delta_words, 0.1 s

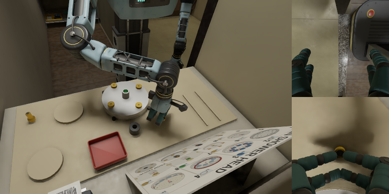R 93 534 392, 0 100 0, -47 0 -88, 9, tips 19 -13 108, 19 12 108, -19 5 108, -19 -5 108. L 274 781 1021, 0 100 0, -91 0 -41, 112, tips 19 66 131, 19 -66 131, -19 -66 131, -19 66 131. Base. Camera 1358, 6 73 68, 100 -8 0

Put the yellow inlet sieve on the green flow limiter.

R left 1 up 13 close 9t500506496i500491494m500492494r500508494 L tipaway 0 B500500500
